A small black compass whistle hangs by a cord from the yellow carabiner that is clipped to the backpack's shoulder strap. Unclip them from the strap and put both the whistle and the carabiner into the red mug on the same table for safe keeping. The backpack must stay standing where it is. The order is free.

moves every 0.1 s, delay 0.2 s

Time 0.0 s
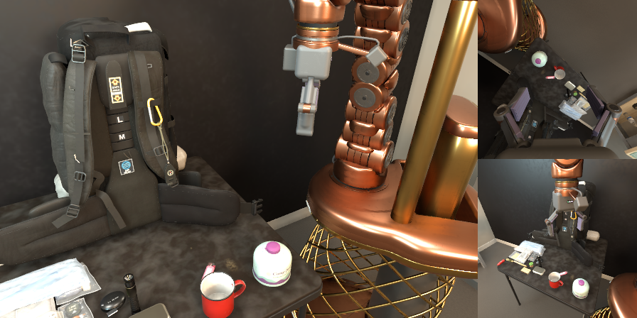C529 R534557390500600500475500403096e568495436

hold
R500502501
R500508501e500509500
R500516500e500518500
R500523500e500523500
R500527500e500523500
R500526500e500522500
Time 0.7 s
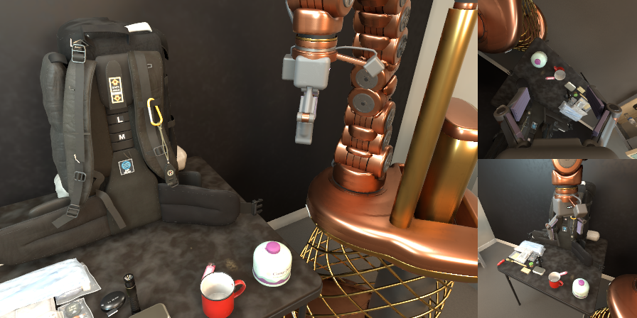C529 R534563390500600500475500403096e568501436

R500522500e500521500
R500520500e501521500
R500520500e500521500
R500518500e500521500
R500513500e499518500
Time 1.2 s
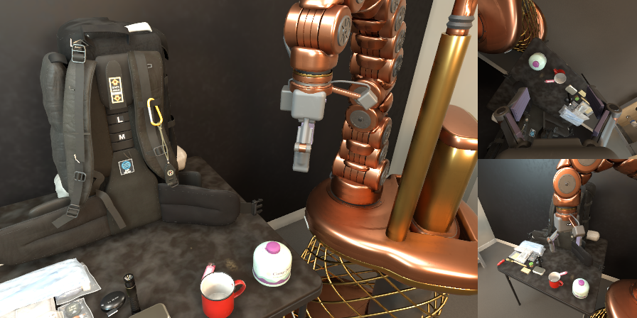C529 R534576390500600500475500403096e569513437

Re499510500
hold
hold
hold
hold
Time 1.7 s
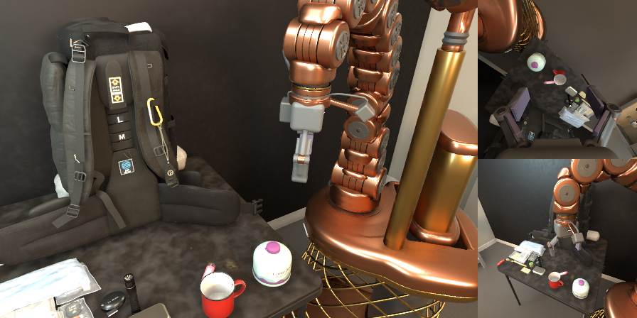C529 R534579390500600500475500403096e568517437

hold
hold
Re504500497
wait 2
R495501499495498501500e503500505
R487503497488496503500e503498518
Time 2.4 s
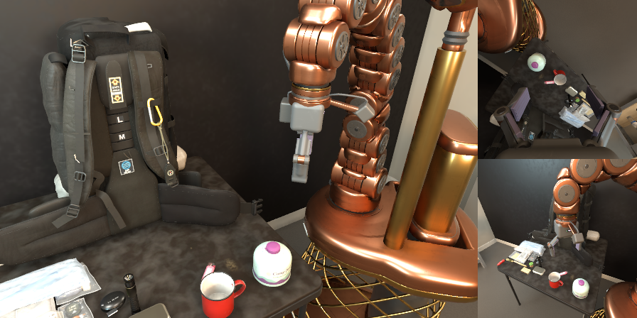C529 R534579390500600500475500403096e569517436

R481504495483495505500
R481505494482494506500
R480504495481495507500
R479504496481496507500
R478504496481496508500
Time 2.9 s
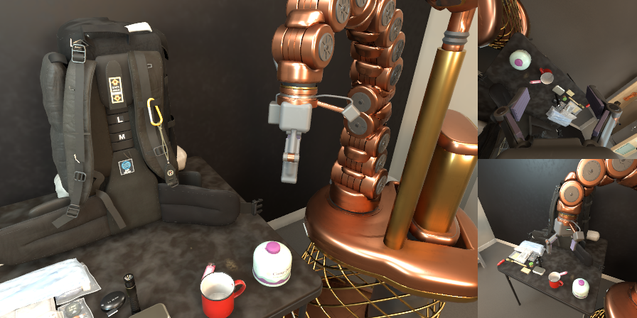C529 R526581388494597476483476405096e569517448

R477504497481496509500
R476505498482497510500
R475505498482498510500
R475506500482500511500
R473504501483501512500
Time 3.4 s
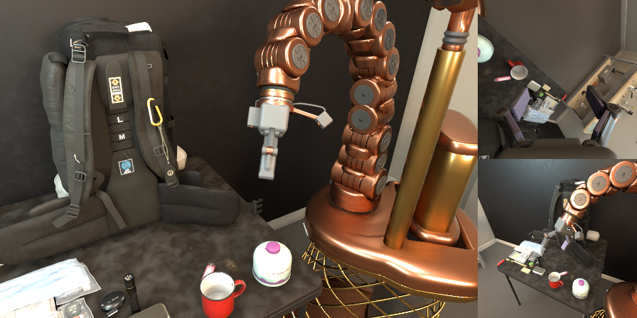C529 R514584386484582446495444417096e562521466

R472505502484502513500
R471506504485504514500
R471505507486506514500
R471506509487508514500
R469505512489510515500
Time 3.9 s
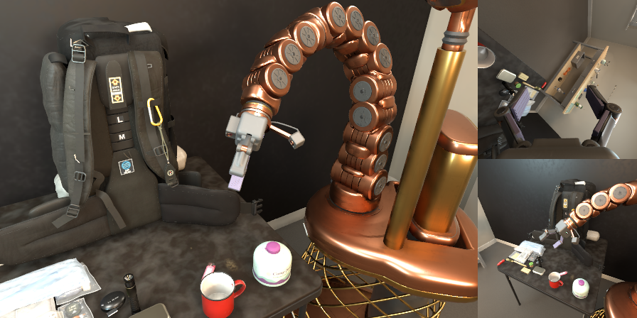C529 R499587387467558426507423437096e554532481

R471505514491511514500
R471504518493513514500
R472505520495515513500
R473504522497517512500
R476505524499518511500
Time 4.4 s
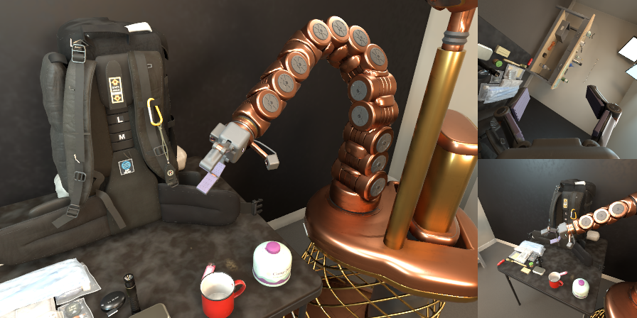C529 R483589394441534427517416448096e550542486

R477503526501518510500e512493471
R479504528502519509500
R481503530503519508500
R482502532504519507500
R483501533505519506500
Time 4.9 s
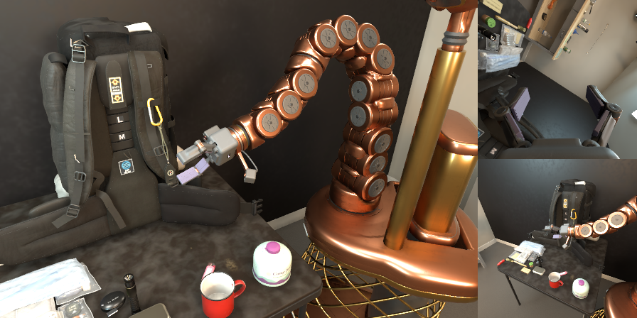C529 R471592408417521449515419443096e555540473

R484501534506520506500
R486501536507520504500
R488499538507520503500
R489498540508519503500
R490498541509519502500
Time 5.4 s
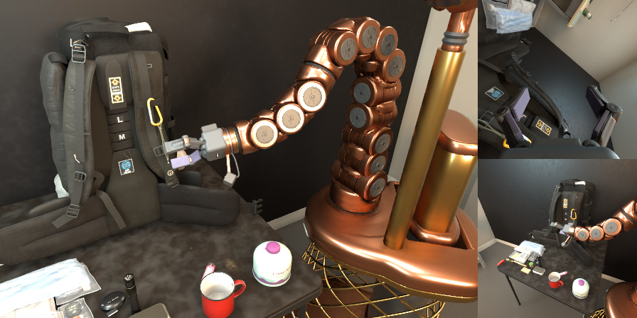C529 R462593426403516482501427432096e561539456

R492498542510519500500
R493498543510518499500
R494499544510517497500
R495500547511517496500
R497499548512516494500
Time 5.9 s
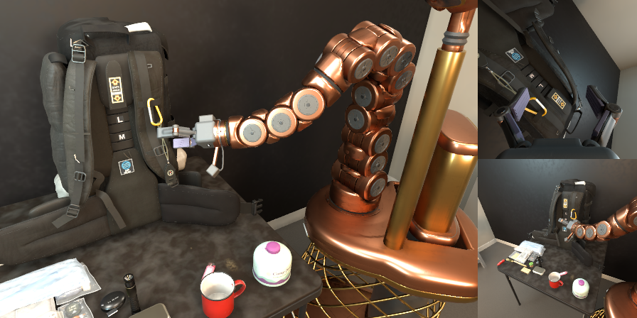C529 R458592449403516516478439424096e565543440

R497498549512515493500e491508490
R498498536509511495500e490501499
Re494499502
R501500504
hold
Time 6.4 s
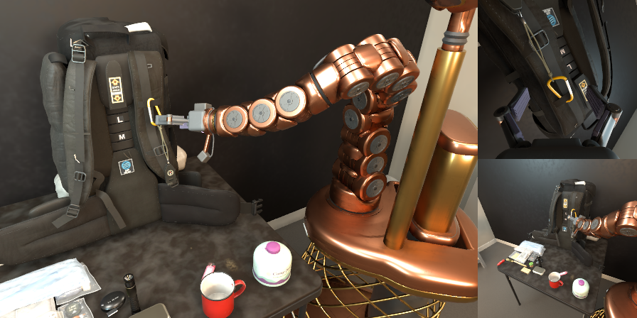C529 R456591471411519542454457422096e562547435

R500500500500500500488
R494499502500502499500
R486497506501504499486
R482497509502505499500
R484498508502505499494
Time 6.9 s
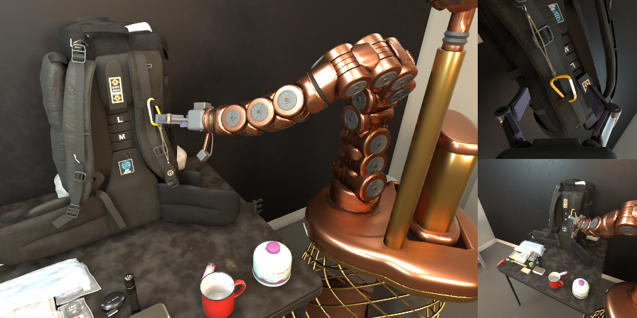C529 R455591472412519543453457423093e561546436

R488500509
R491501509501501500497
R495499506500498500500
R500498502500494500496e508506495
R503497501500493500500
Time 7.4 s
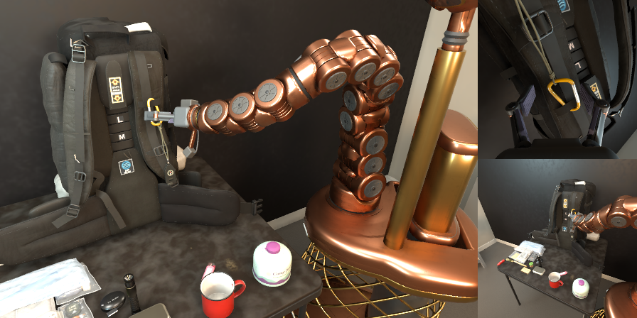C529 R448591477416520550447460425077e551545440

R504500502499493499496
R504501503499494499500
R504501502499494499496e506497508
R503501502499494499500e504491517
R504500502499493499493
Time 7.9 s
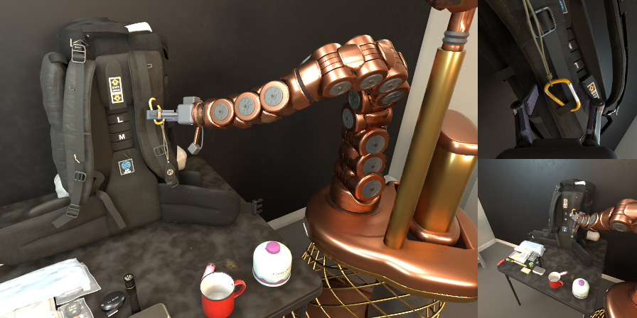C529 R449590477411520540455460420070e555547439

R504501501499493499500
R504502500499493499493
R503504499499495499500
R502502498
hold
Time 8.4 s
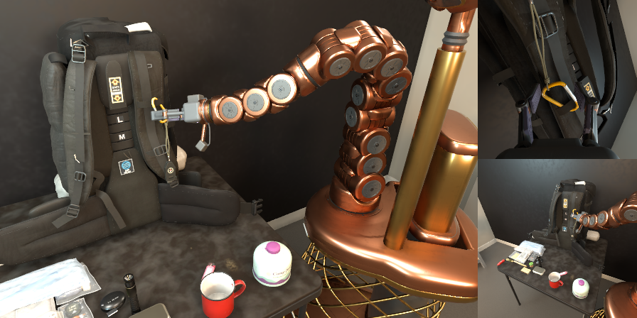C529 R451591477406523527466459415058e557539455

hold
hold
hold
R500500501501498499490
R501499501502496498500
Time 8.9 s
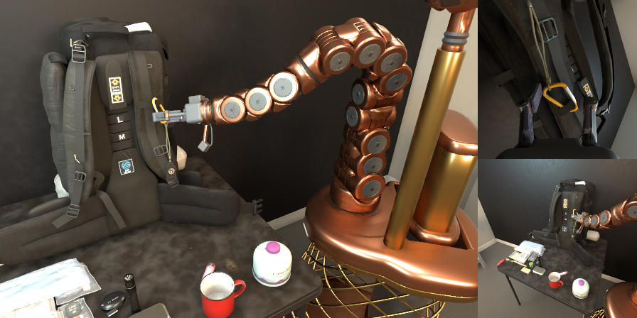C529 R451591477406523526466459415057e557540454

R501499501
R501500500500498499500
R501500499495496498500
R501499498490492497500
R501499497487491498500
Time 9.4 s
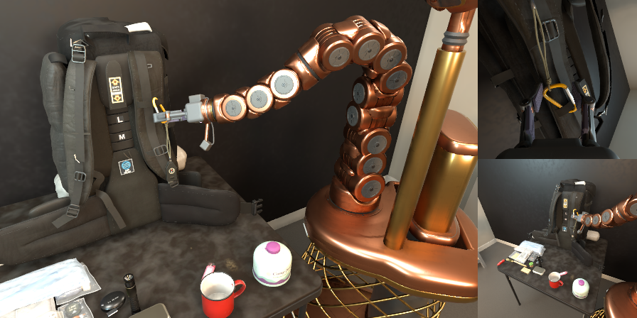C529 R451591477406525522469461413052e558538458

R501498496485492498496
R501498495484493498500
R501498496485494499500
R500499498490496500500
hold
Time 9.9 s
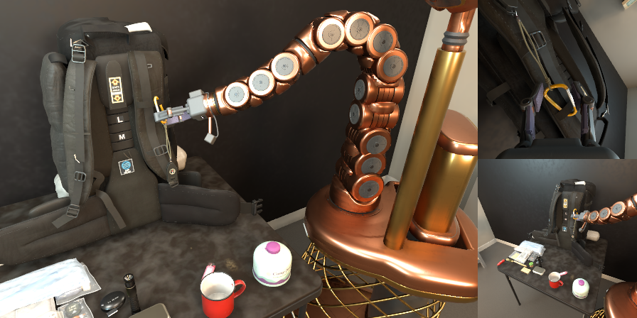C529 R452591474405532503479444420050e559534482

hold
R500500501500500500490
hold
hold
hold
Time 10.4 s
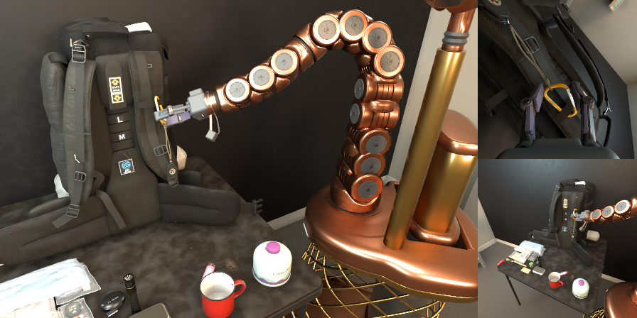C529 R452591474405532496482438424050e559536490

R500500500500500500490
R500500500500500500490
R500500500500500500490
R500500500500500500490
R500499500500500500490
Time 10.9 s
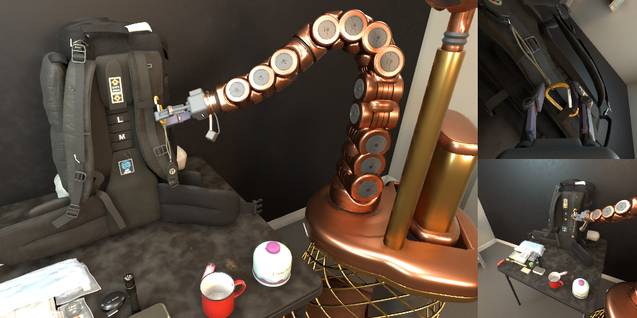C529 R452591474405532497482438424045e559536491

R500500499499499499500
R502500498495495496500
R504500497491490493500
R504499496487490493500
R503499495484494495500
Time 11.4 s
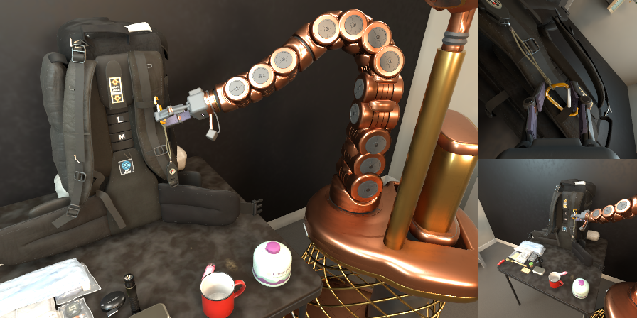C529 R452591473407535491483435426044e559536497

R500498493482499499500
R498497492481502502500
R496497492481504504500
R496497492481504506500
R497497492481504506500
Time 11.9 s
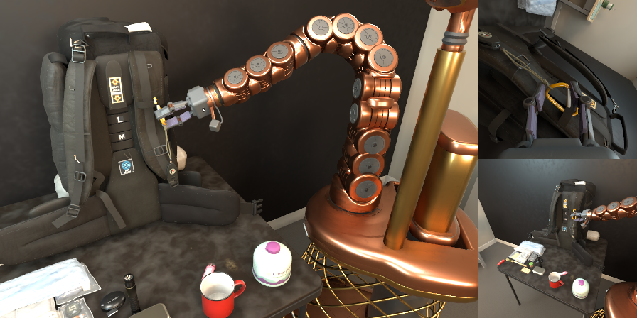C529 R452589470409533475484416449044e558545511

R497495493482504505500e493534518
R497494494482504504500e493527511
R497494494481503504500e495524508
R498494494481502503500e495521506
R498493495481502501500e495515503
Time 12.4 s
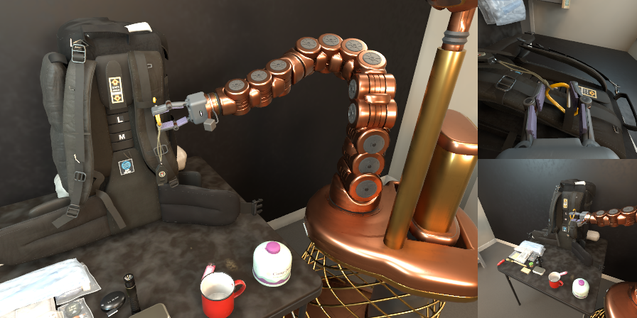C529 R450587466405516474488402482044e554561520

R498492495480502501500e496510501
R498492495480501501500e496507500
R499493497481501500500e497503499
R499492498481501499500e496503499
R499491498481501499500e498502499
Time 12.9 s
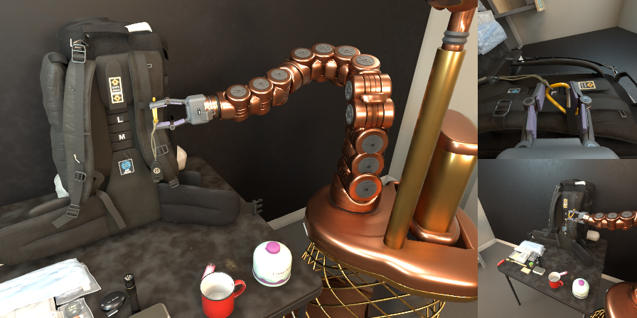C529 R450583464404504474490402519044e552566520

R499492499481501499500e498502499
R499492499481501499500e498501498
R498491500481501499500e498500498
R499491501481501498500e499498498
R499491501481501498500e500500499
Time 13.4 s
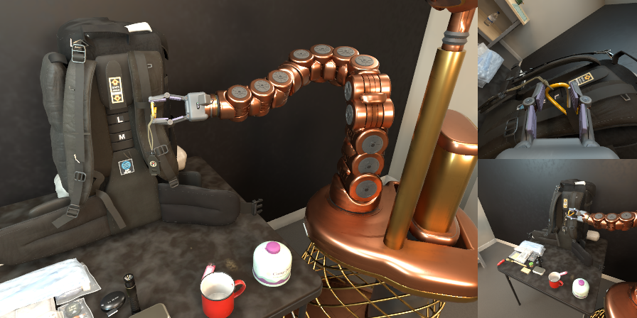C529 R449580463403499475489414549044e552567520

R499491502481500499500e500498499
R499491503481500499500e500497499
R499492503481500498500e501497499
R499492504481500498500e501496499
R499492505481500498500e500495499
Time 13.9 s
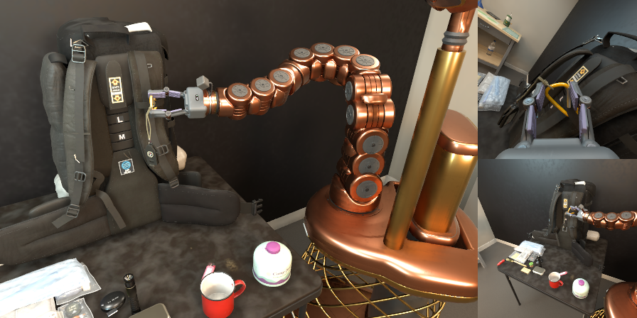C529 R449575464403494478486440579044e552565519

R500493505481500498500e501497500
R500494504481500498500e501499500
R500497504482500498500e502499500
R500502502490498499500e501498501
R501506500500496500500
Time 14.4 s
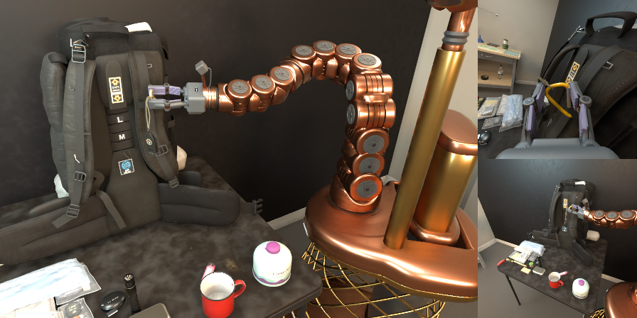C529 R448571466402491481484469594044e553563519

R502510498509496501500e501496502
R502511497514496502500e501489498
R502512496516495503500e500488497
R502512497517495503500
R502511497516496503500
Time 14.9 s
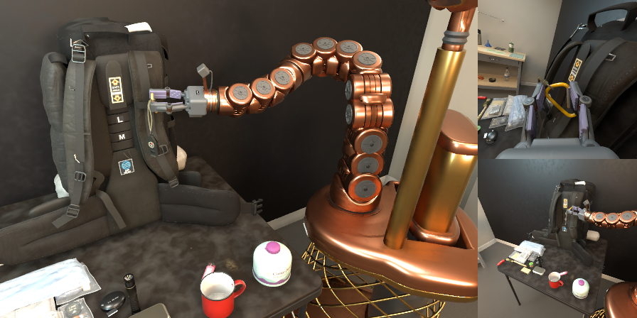C529 R449575466404491474478463591044e553560519

R502510498513497503500
R501509498
R501507499502500500500
hold
hold
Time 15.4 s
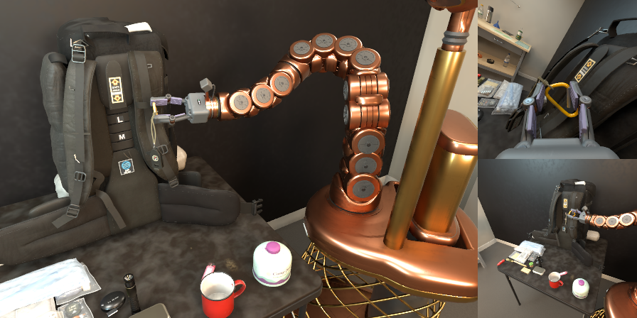C529 R450581464406493467476444580044e552560519

R500500500
hold
hold
hold
hold
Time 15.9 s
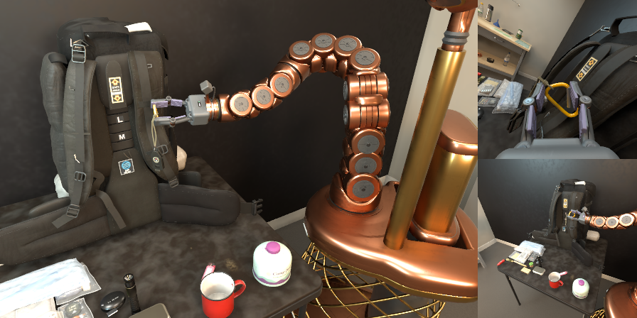C529 R450582464406494467476444579044e552560519

hold
hold
R504501491
R509503482500499499500
R514506475499494495500
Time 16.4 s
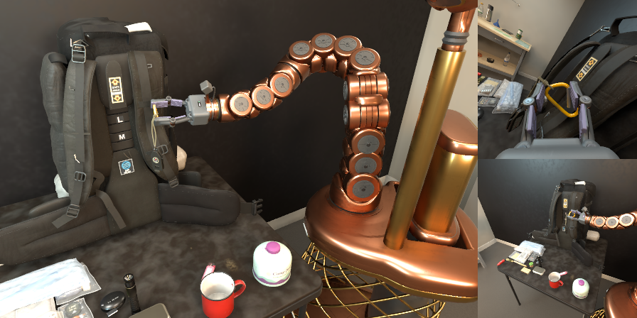C529 R450582464406494467476444580044e552560518

R515508473498490489500
R516508471498488486500
R518510468498487486500
R519512466498487486500
R519513465498487486500
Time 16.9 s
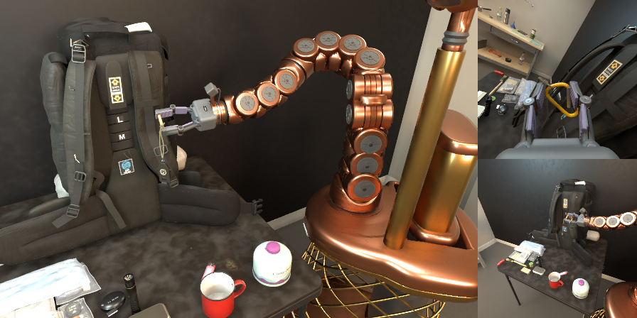C529 R457585452410505457460450577044e554558516

R520513464498487486500
R520513464498487486500
R520514463498488486500
R521516464498488486500
R520517465498487486500
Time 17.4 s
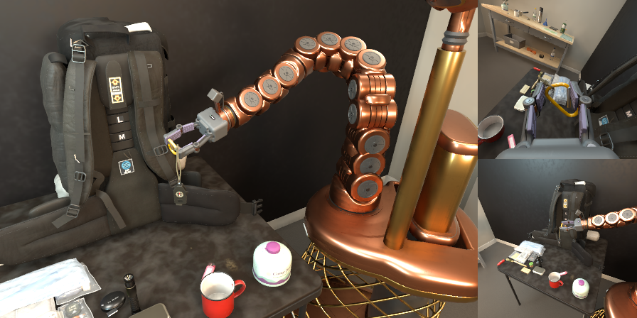C529 R469593431428526435431469565044e552556513

R519517467498487486500
R518518468498488486500
R518519469498488486500
R516521473498488486500
R514521477499488486500
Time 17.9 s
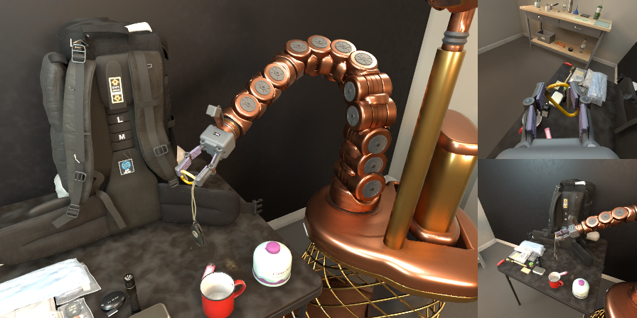C529 R479602413453538421413491548044e542559508

R512520480498488486500e477513490
R510520483498488486500e476513489
R507520489498488486500e475514489
R506520492498488487500e477512489
R502511497499493493500e486506493
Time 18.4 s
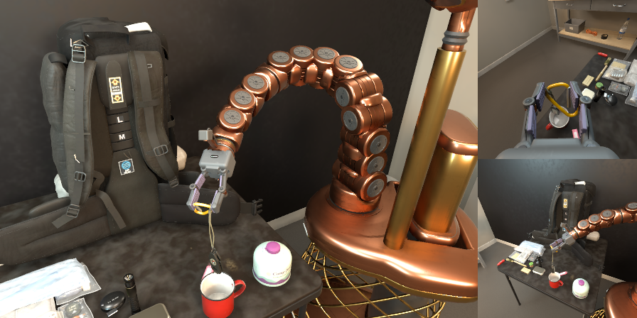C529 R485612402479544412405514529044e532566504

R501503499500497498500
hold
hold
hold
hold
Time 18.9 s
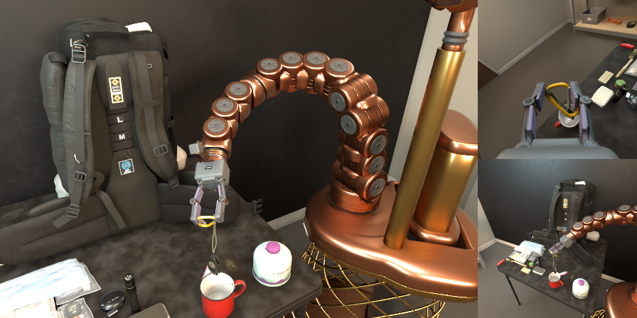C529 R487617400495544410405525518044e526569501

hold
R500500500
hold
hold
hold
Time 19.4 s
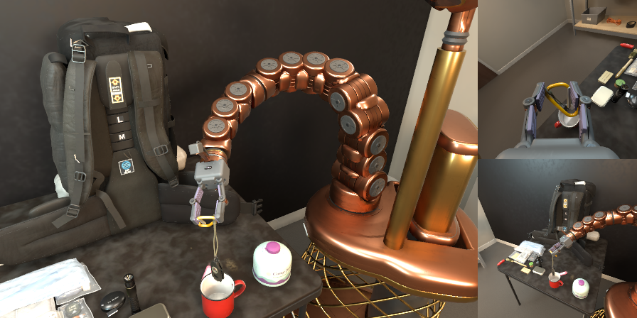C529 R487617400494544410405525518044e526569501

hold
hold
hold
hold
hold
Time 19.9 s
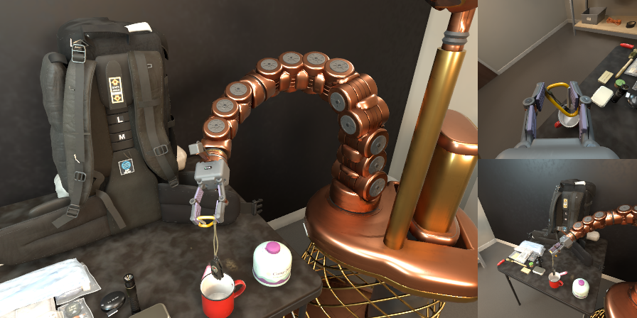C529 R487617400494544410405525518044e526569501

hold
hold
hold
R501514501e497505500
R503528502e494512501
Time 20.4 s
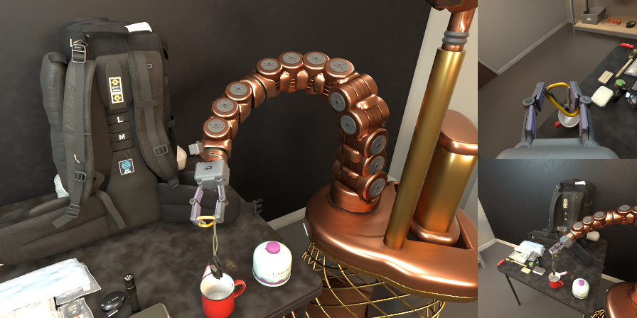C529 R487617400494544410405525518044e526569501

R506536505e493518504
R510536507e494516505
R509536508e494516505
R507533507e494513503
R506524504e493510500
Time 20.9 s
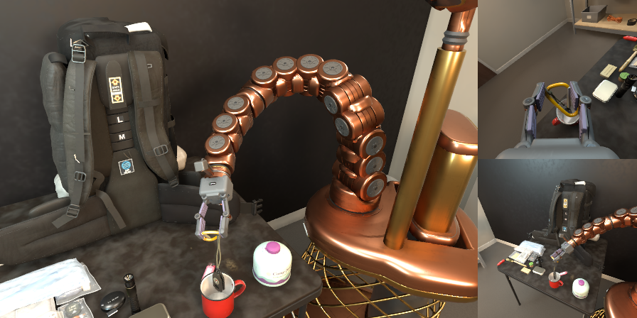C529 R489631402494543410405525518044e523576503

R501518502e493507498
R498514496e492505493
R496512490e490503487
R494509483
R494507481
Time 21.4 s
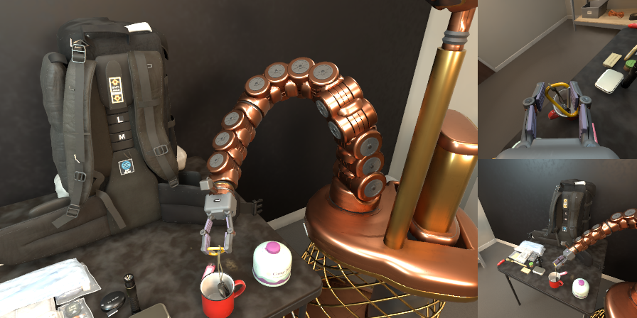C529 R491644403495543410405526518044e520582502

R496504487
hold
hold
hold
hold
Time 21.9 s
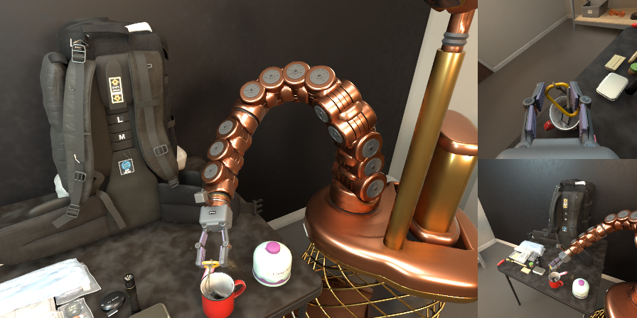C529 R489647396494544410405525518044e516584496

hold
R501501500500499499500
R505506502501494499500
R509512503502489500500
R511514504502486500500
